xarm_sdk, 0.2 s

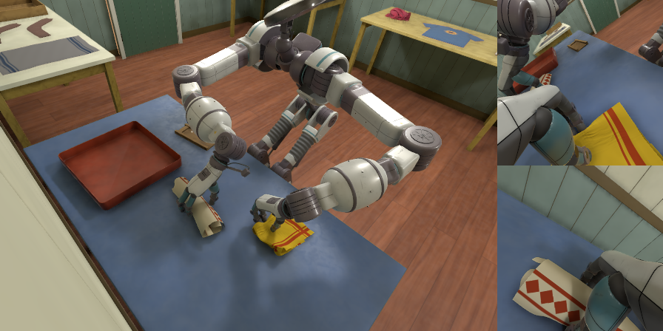R 796 293 37, 9 -1 -100, 99 -7 9, 75, tips 22 11 153, 30 104 154, 6 108 154. L 640 483 22, 1 2 -100, -16 99 2, 26, tips 21 -30 154, 30 -77 155, 6 -77 155. Base. Camera 1109 855 877, -49 -52 -70, -77 63 8
right.set_servo_cartesian([796.2, 292.7, 36.7, 175.0, 0.4, 86.2])
right.set_gripper_position(533)
right.move_thumb(21.6, 10.8, 153.1)
right.move_index(29.7, 103.6, 154.5)
right.move_middle(6.0, 108.0, 154.3)
left.set_servo_cartesian([639.6, 482.6, 22.1, 179.1, 1.0, -170.6])
left.set_gripper_position(189)
left.move_thumb(21.1, -30.1, 154.1)
left.move_index(29.7, -77.2, 154.9)
left.move_middle(6.2, -76.6, 154.7)
base.move(0.0, 0.0, 0.0)

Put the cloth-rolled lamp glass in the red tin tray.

right.set_servo_cartesian([796.6, 292.9, 36.3, 175.0, 0.4, 86.1])
right.set_gripper_position(475)
right.move_thumb(21.6, 14.2, 153.1)
right.move_index(29.7, 98.6, 154.5)
right.move_middle(6.0, 103.0, 154.3)
left.set_servo_cartesian([639.6, 482.5, 19.7, 179.3, 0.9, -170.6])
left.set_gripper_position(63)
left.move_thumb(21.1, -32.1, 153.0)
left.move_index(29.7, -71.2, 154.9)
left.move_middle(6.1, -70.6, 154.7)
base.move(-0.1, 0.1, 0.0)
